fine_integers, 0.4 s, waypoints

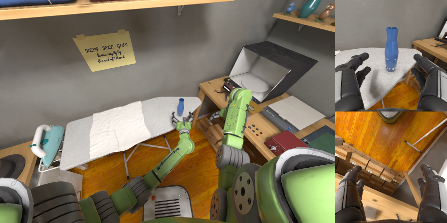R 474 -403 986, 0 0 -100, 64 77 0, 126, tips 18 -74 147, 18 74 147, -18 74 147, -18 -74 147. L 572 -153 986, 97 -9 -21, -9 -100 0, 100, tips 18 58 147, 18 -58 147, -18 -58 147, -18 58 147. Base. Camera 109 -10 1622, 62 -6 -78, -9 -100 0
47403,-40331,98620,-10736,-29503,-53,12610,1842,-7384,14667,1842,7366,14673,-1842,7366,14673,-1842,-7366,14673,57197,-15293,98567,23950,-1133,19399,10005,1842,5810,14703,1842,-5795,14663,-1842,-5805,14656,-1842,5824,14666,0,0,0

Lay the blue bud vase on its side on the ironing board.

47347,-40307,98600,-10732,-29489,-70,12610,1842,-7381,14668,1842,7362,14674,-1842,7362,14675,-1842,-7362,14675,57699,-15853,98138,23989,-1175,19366,10024,1842,5828,14699,1842,-5802,14666,-1842,-5801,14666,-1842,5818,14665,-7,-15,1
